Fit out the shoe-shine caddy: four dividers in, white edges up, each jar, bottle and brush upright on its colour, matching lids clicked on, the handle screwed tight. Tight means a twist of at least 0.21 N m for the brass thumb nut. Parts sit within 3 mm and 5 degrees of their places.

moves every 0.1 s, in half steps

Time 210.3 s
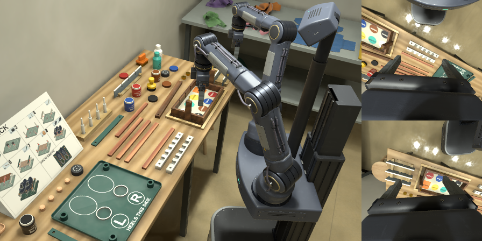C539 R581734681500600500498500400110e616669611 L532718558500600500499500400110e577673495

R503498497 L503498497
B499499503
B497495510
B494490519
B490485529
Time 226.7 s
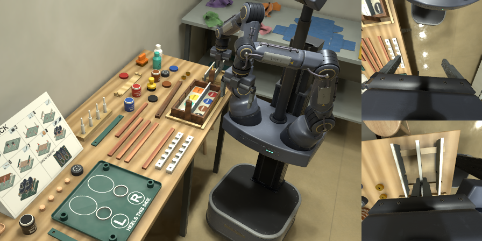C539 R569778711500600500591500458005e592669656 L567718552500600500582500442110e644673553

R538446443499520502500e582496428
R549462421499542502500e581502411
R558478397500562500500e562504384
R556490382500572500500e539510365
R536496381497574500500e516518364
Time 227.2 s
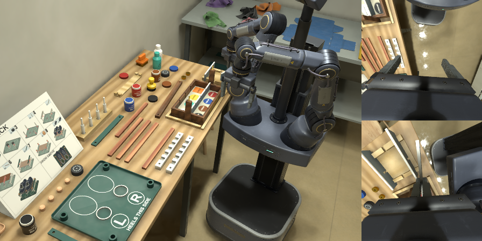C539 R581769688500600501564501423005e610670627 L567718552500600500582500442110e644672553

R491498393497570500500e491518387
R446498409497570500500e471510417
R406500441497572500500e448494469
R382500468499572502500e433482511
R368500482499574504500e423478532
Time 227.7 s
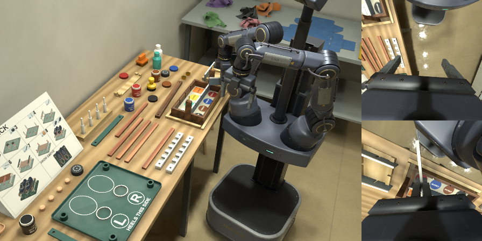C539 R565769668502600501503501400005e600670611 L567718551500600500582500442110e644673553

R378504489499568504500e425482539
R406514491499556504500
R441518495499538504500
R470512498499520504500
R492506501
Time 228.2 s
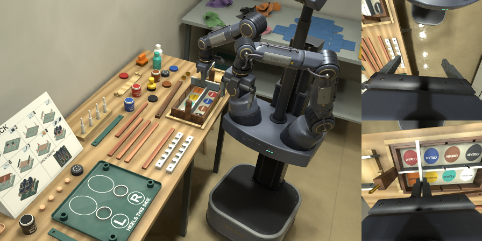C539 R543772666500600500460500408005e586667619 L567718552500600500582500442110e644672553

hold
R502500501500500500500
hold
hold
hold
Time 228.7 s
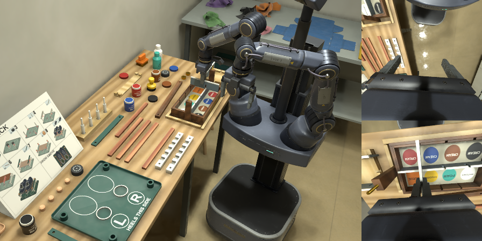C539 R543773666500600500460500408005e585667620 L567718552500600500582500442110e644673553

R503504500
R502512501
R500516500
R501514498
R503512500
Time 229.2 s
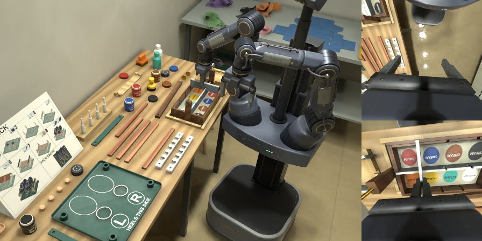C539 R543776666500600500460500408005e584667622 L567718552500600500582500442110e644673553

R502510501
hold
hold
hold
R503514500
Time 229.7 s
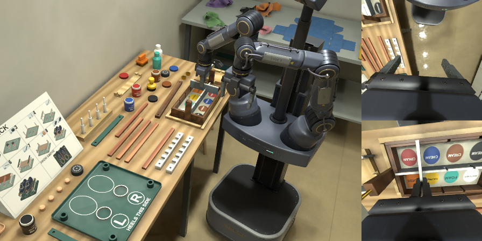C539 R543778666500600500460500408005e583667623 L567718552500600500582500442110e644673553

R503528500
R502532501
R502526501
R503520500
R503514500
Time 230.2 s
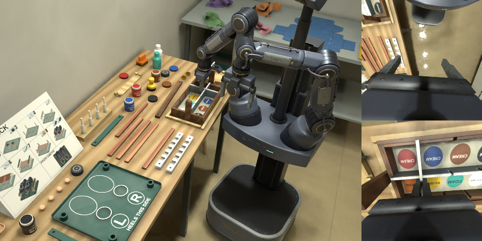C539 R543785666500600500460500408005e578666630 L567718552500600500582500442110e644672553

R503508500
hold
hold
R502498501
hold
hold
hold
R503500500500500500519
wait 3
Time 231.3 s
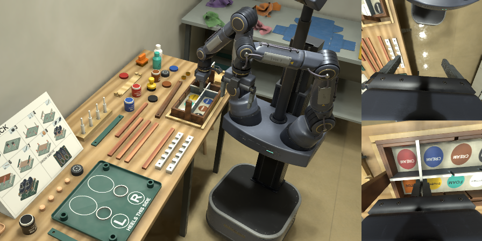C539 R543786666500600500460500408005e577666630 L567718552500600500582500442110e644672553

hold
hold
R502488501
R504466501
R513442503500504500500
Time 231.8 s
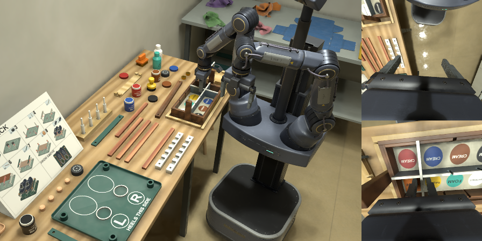C539 R543783666500600500460500408024e580666628 L567718552500600500582500442110e644673553

R536422510500512500500
R564424520500528500504
R596454529500558500500e527514437
R610490544500580500500e505506475
R607510562498590499500e481494523
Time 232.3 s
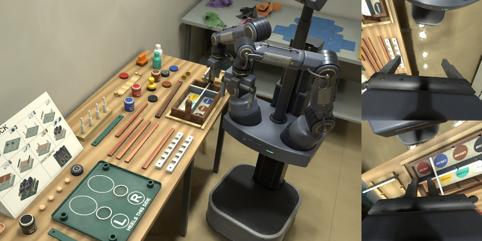C539 R562769673499600500427500432028e589669612 L567718551500600500582500442110e644673553

R589520581498588499500e447486565
R575524600500590497500e421486599
R560524614501590496500e415496622
R545522617503588497500
R535520611501582498500
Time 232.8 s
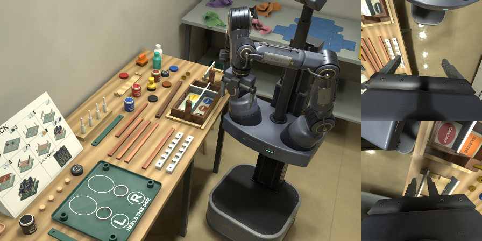C539 R580774699500600499400500508028e570668639 L567718552500600500582500442110e644673553

R524516586501562498500
R515512557501542498500
R508504528503520500500
R504500508
hold
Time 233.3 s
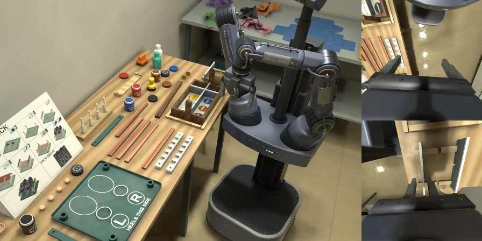C539 R583776713500600500408500540028e560673653 L567718552500600500582500442110e644673553

hold
R499516502
R497532503
R499538502
R502536501
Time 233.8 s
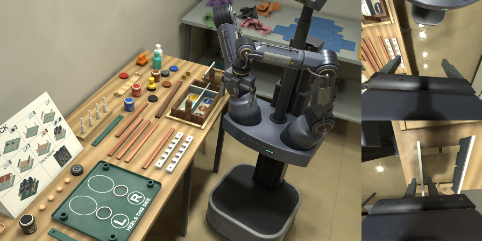C539 R583782713500600500408500540028e558675658 L567718552500600500582500442110e644673553

R503524500
R503512500500500500472
R501506498
R502504501
hold
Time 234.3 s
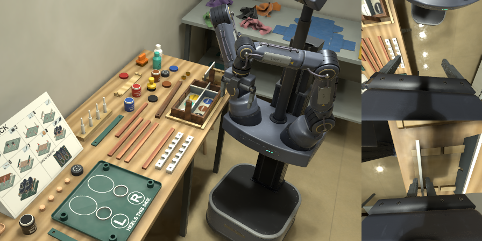C539 R583786713500600500408500540013e556676661 L567718552500600500582500442110e644673553

R503500500
hold
hold
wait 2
R501474498
R501446496
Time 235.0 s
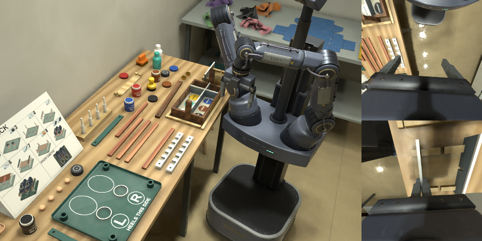C539 R583785713500600500408500540005e556676659 L567718552500600500582500442110e644673553

R496422473500496500500
R491412445500488500500
R489418417500472500500e595462366
R483436399499456502500e595482363
R477448388497446500500e597500362
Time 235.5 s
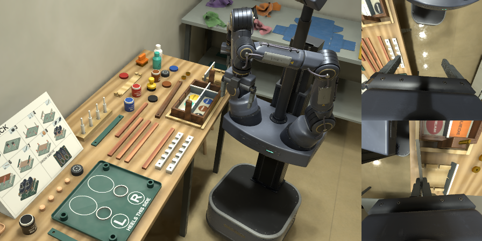C539 R579764697500600501402500521005e578666628 L567718552500600500582500442110e644672553

R471456386498446499500
R457456390498446499500
R445456395497444500500
R430458409497444500500e570530452
R415458420497444500500e551518483
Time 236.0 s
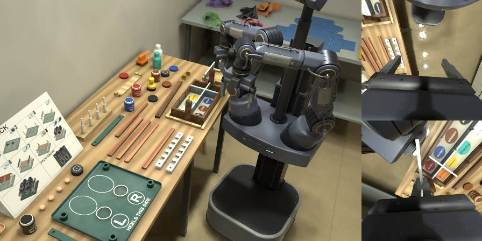C539 R566752668501600502405501470005e602674601 L567718551500600500582500442110e644672553

R402464430496444502500e533500517
R397476439496446502500e512486542
R401512447496446502500e490476558
R411552453496444502500e473472569
R436588467497444503500e462472573
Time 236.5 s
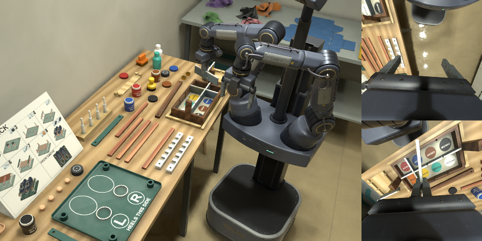C539 R541752653501600501432501427005e603671612 L567718551500600500582500442110e644672553

R463604482499448502500e453476570
R484588491499458502500e456484557
R494562495499470502500
R500532497499484502500
R501514498
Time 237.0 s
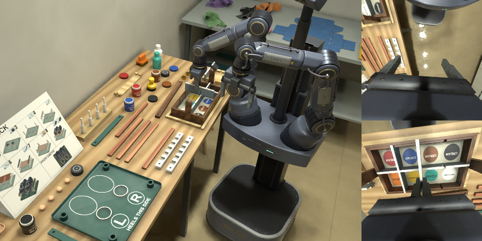C539 R536772650500600500460500409005e594667625 L567718552500600500582500442110e644673553

hold
hold
R503500500
hold
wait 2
R502506501
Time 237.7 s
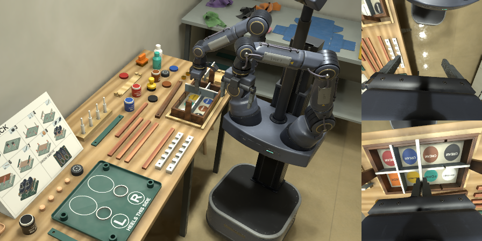C539 R536773650500600500460500408005e593667626 L567718552500600500582500442110e644673553

R504512501
R504516501
R502516501
R500514500
R503510500
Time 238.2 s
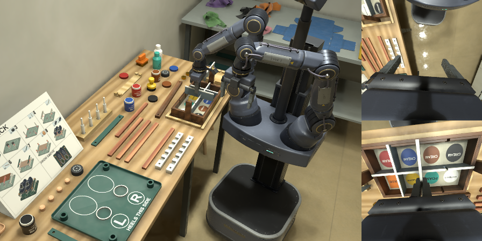C539 R536777650500600500460500408005e590666628 L567718552500600500582500442110e644673553

hold
hold
hold
R502514501
R502530501
R502530501
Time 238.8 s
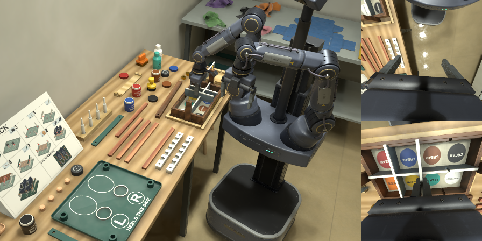C539 R536781650500600500460500408005e587666630 L567718551500600500582500442110e644673553

R503524500
R503520500
R503516500
hold
hold
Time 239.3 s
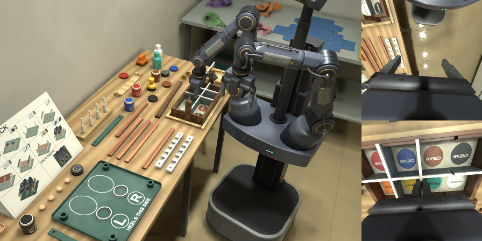C539 R536786650500600500460500408005e582666633 L567718552500600500582500442110e644672553

R502500501500500500519
hold
hold
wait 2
R503500500
R503496500
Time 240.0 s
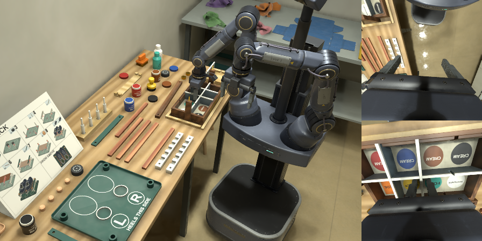C539 R536786650500600500460500408024e582666634 L567718552500600500582500442110e644673553

R502476504
R500452513500502500500
R493442542500512500500e523500470
R489444575500526500504
R485466601500546500500
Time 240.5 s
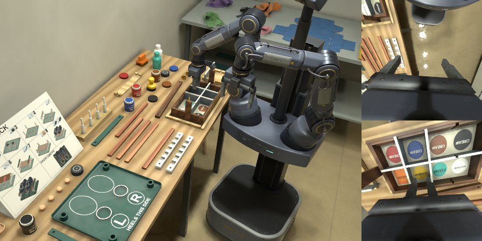C539 R534774662500600500447500415024e586666628 L567718551500600500582500442110e644673553

R484486615500564500500
R497502618500570500500
R513506621500572500500
R531508618502572501500
R546508615502572501500
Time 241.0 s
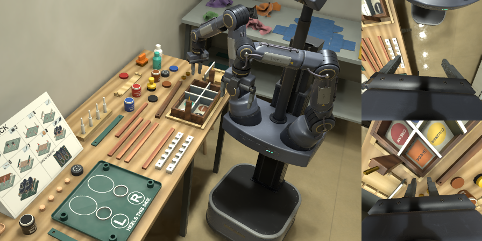C539 R536774694500600499406500466028e570668640 L567718552500600500582500442110e644673553

R558506605502570501500
R565506600501570498500
R575508597501572498500
R574508589501568498500
R561504567502552501500e471520544
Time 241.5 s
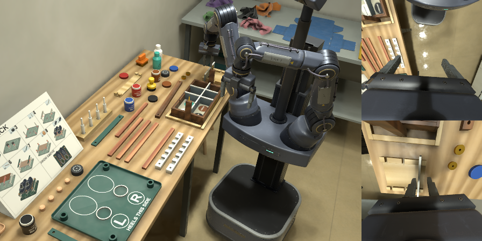C539 R554776720500600499405500530028e560673654 L567718552500600500582500442110e644673553

R545502546502536501500
R522500521501518498500
R510500506501506498500
hold
hold
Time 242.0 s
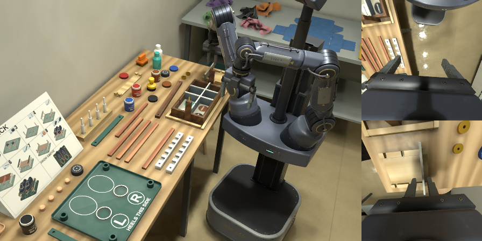C539 R558777724500600500409500541028e557675659 L567718552500600500582500442110e644672553

R499514502
R496530502
R496538502
R500536500
R503524500
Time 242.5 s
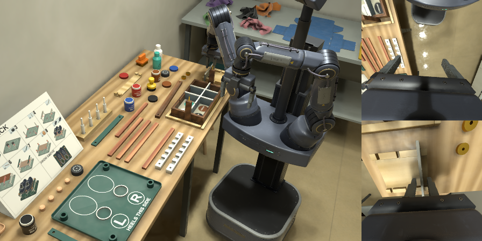C539 R557785724500600500409500541028e555677663 L567718552500600500582500442110e644672553

R503512500500500500472
R501504498
R501504498
hold
hold
